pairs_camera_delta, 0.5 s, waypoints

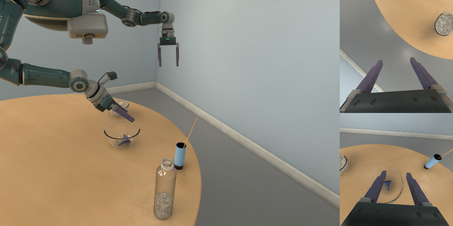R -164 8 843, 53 48 70, 53 45 -72, 58. L -6 -261 1161, 3 94 34, -100 1 8, 80. Camera 569, 8 -89 -46

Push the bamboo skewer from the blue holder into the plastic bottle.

R: position x=+159 y=-21 z=-125 rotation rx=+5.2 ry=+27.9 rz=+16.5 grip=-22 | L: position x=+1 y=+0 z=+0 rotation rx=+0.1 ry=+0.0 rz=+0.0
